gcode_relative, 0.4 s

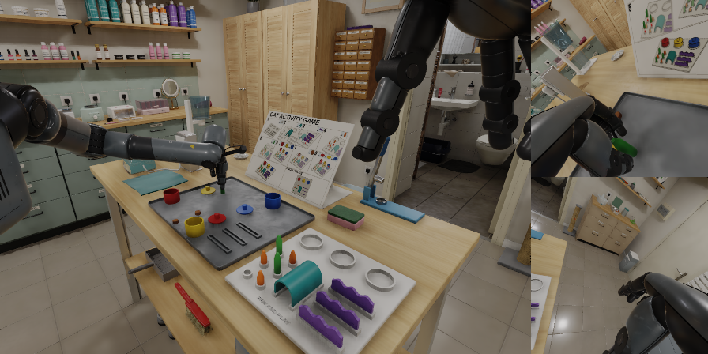R 649 -168 1264, 0 -1 -100, 100 0 0, 96, tips 17 -13 122, 29 106 123, 6 107 125, -18 107 121. L 447 619 908, 0 0 -100, 7 -100 0, 27, tips 17 -25 123, 25 -69 125, 6 -68 125, -13 -40 67. Camera 493 -353 1319, 11 92 -38, 99 -12 -1

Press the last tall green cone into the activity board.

T2 G91 G1 X-0.5 Y-0.9 Z-1.4 A-0.3 B-0.3 C-0.1 S23.8
T2 M100 (thumb) -0.1 -3.5 0.0
T2 M100 (index) 0.2 2.5 0.0
T2 M100 (middle) 0.0 3.0 0.0
